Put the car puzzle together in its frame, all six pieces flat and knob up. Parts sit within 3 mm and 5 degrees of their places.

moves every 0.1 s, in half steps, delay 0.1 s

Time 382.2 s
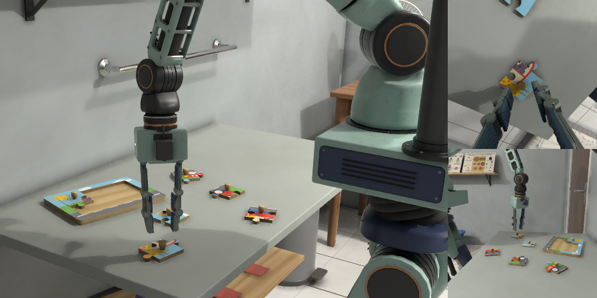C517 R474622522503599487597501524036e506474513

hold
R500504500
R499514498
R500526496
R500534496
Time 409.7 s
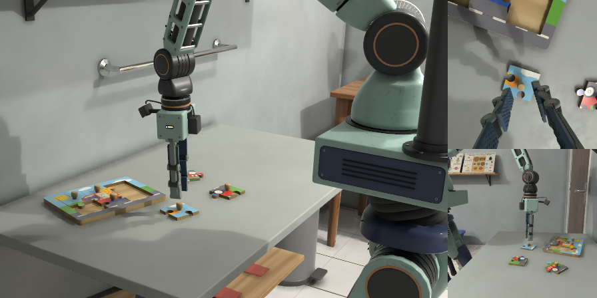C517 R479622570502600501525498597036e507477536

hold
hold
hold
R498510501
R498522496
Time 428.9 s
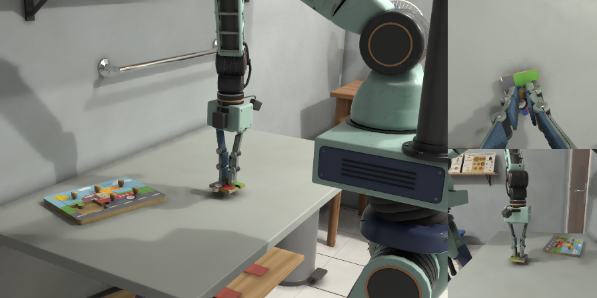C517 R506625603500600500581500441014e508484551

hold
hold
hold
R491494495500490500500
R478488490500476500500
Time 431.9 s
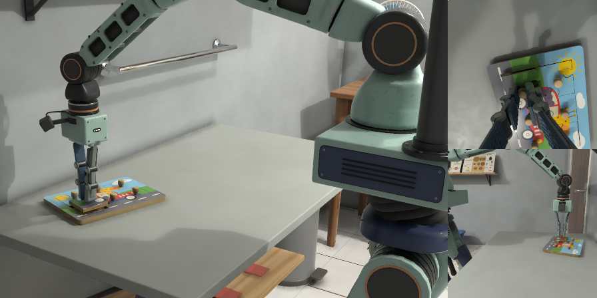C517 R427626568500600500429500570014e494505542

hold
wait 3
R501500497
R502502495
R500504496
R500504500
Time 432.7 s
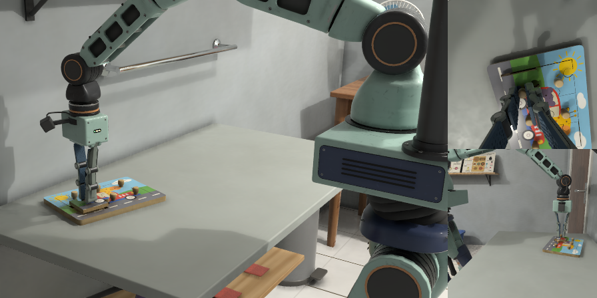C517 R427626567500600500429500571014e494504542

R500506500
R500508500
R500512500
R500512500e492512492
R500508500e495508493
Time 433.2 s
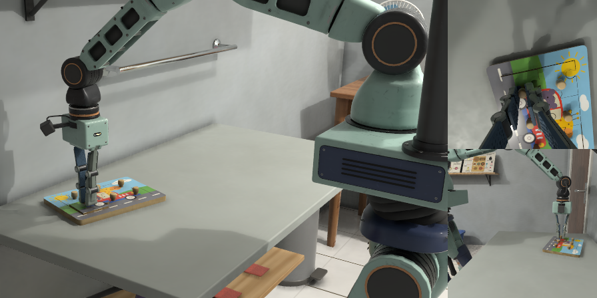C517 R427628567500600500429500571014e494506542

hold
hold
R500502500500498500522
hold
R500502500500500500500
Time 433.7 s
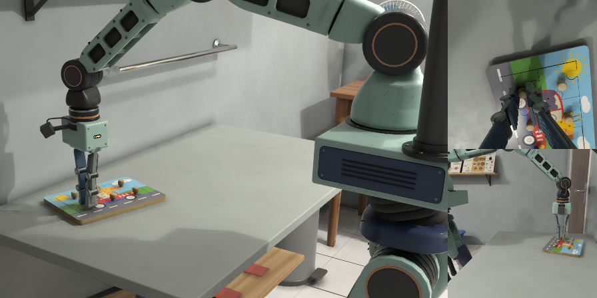C517 R427629567500600500429500570016e493507541

hold
R500498500
R500484500
R501466502500500500507
R504440509
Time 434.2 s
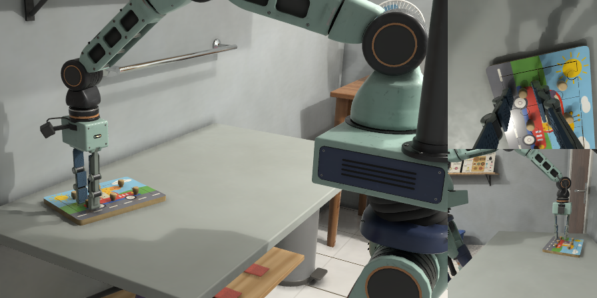C517 R427628567500600500429500570036e493506541

R512422521500500500533
R524420544
R535430563499500498540
R539438573499500498536
R536444567499500498531
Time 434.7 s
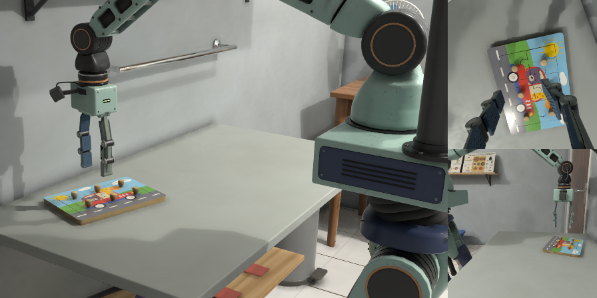C517 R432609576499600500429500570074e500493545

R528458549
R516474530
R506490515
hold
R500500500
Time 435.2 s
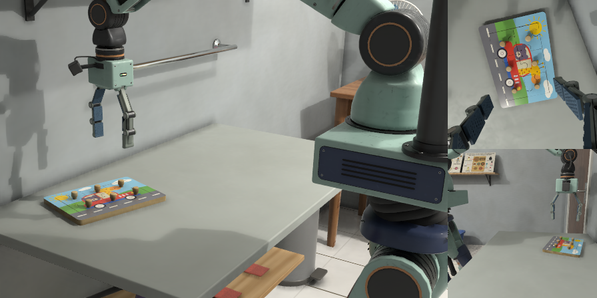C517 R438599588500600499429500570105e505488550

hold
hold
hold
hold
hold
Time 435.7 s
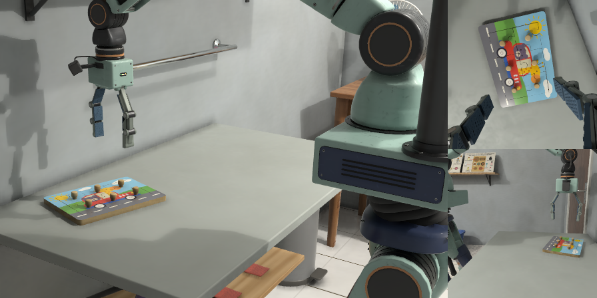C517 R438599588500600500429500570105e505488550

hold
hold
hold
hold
hold
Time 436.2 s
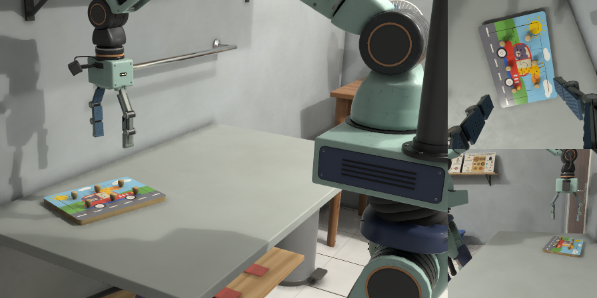C517 R438599588500600500429500570105e505488550

done
